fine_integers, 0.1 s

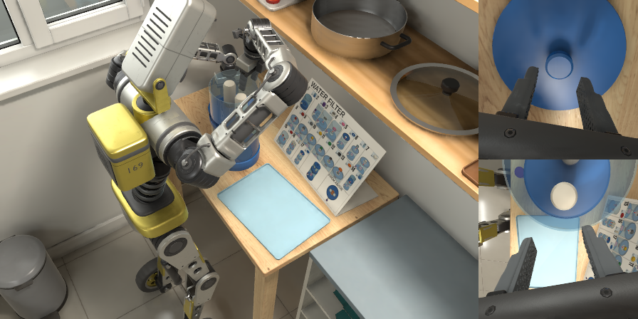R 387 47 1167, -5 17 -98, 95 31 1, 52. L 505 351 827, 0 0 -100, 96 -28 0, 44. Base. Camera -286 -911 2134, 36 55 -75, 83 -56 0
38657,4665,116725,-17581,-24307,-1605,5194,50504,35087,82746,-25139,-18827,13,4424,0,0,0

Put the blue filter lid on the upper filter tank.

38620,260,116905,-19827,-22109,-2223,5194,50504,35066,82767,-25158,-18796,34,4424,14,-1,-3
